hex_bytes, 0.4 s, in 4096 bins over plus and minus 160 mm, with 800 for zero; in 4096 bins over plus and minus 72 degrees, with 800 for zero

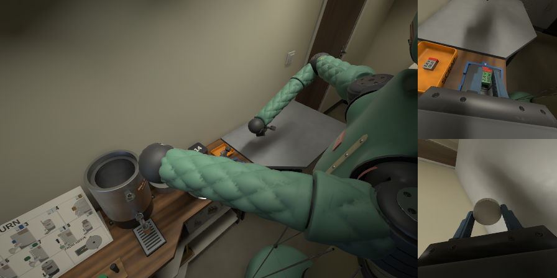R 353 829 1031, 42 61 67, 11 70 -71, 58. L 170 906 804, 65 53 54, 64 0 -77, 21. Camera 970, 0 67 74, 100 0 0

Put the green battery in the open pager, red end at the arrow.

8038008038008008008F97A17E7849800800800E25
